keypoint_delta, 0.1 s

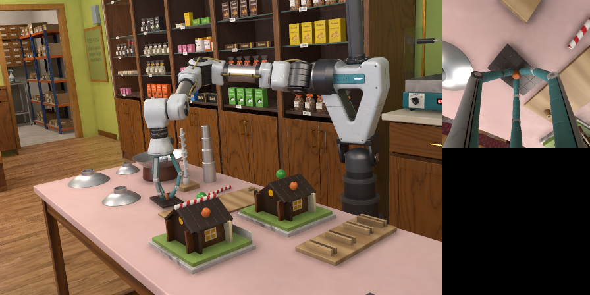R -225 477 1460, 0 100 0, 66 0 -75, 16, tips 0 -14 200, 13 7 200, -13 8 200. Base. Camera 502, -2 22 98, 100 8 0

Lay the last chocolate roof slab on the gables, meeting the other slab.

R502499500510499487489499512t500513496i487493495m515491494 B500500500
